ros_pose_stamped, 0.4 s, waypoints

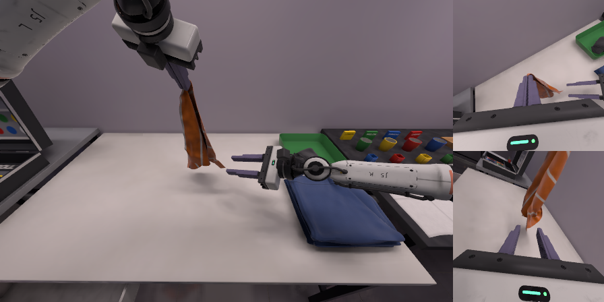R 536 -23 992, 43 82 -38, 89 -34 30, 45. L 571 111 1258, 70 0 -72, -25 -94 -24, 1. Base. Head 0 40. Camera 155 0 1377, 77 0 -64, 0 -100 0
right_pose: {position: {x: 0.5360, y: -0.0235, z: 0.9915}, orientation: {x: -0.634, y: -0.538, z: -0.516, w: 0.205}}
right_gripper: {position: 0.0449}
left_pose: {position: {x: 0.5710, y: 0.1107, z: 1.2584}, orientation: {x: -0.912, y: 0.163, z: -0.371, w: 0.064}}
left_gripper: {position: 0.0015}
base: {forward: 0.0000, left: 0.0000, turn_left: 0.000}
head: {pan: 0.000, tilt: 0.698}

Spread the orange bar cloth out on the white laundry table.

right_pose: {position: {x: 0.5433, y: -0.0046, z: 0.9825}, orientation: {x: -0.634, y: -0.538, z: -0.516, w: 0.205}}
left_pose: {position: {x: 0.5710, y: 0.1107, z: 1.2581}, orientation: {x: -0.912, y: 0.163, z: -0.371, w: 0.064}}
left_gripper: {position: 0.0000}
base: {forward: -0.0002, left: 0.0000, turn_left: 0.000}
